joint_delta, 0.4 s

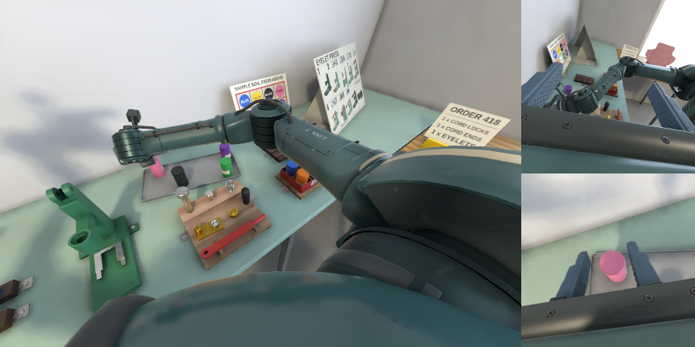R joints 83 11 -94 73 33 -68 -99, 675 -26 109, 79 -6 -61, -8 -100 0, 48. L joints 69 36 -22 80 -51 82 -38, 501 150 430, -2 -100 -7, -100 2 7, 110. Torso joints 393. Base. Head -36 45. Camera 95 -48 467, 57 -42 -70, -59 -81 0

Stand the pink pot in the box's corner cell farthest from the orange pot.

R488498495492487513507500 B500500500
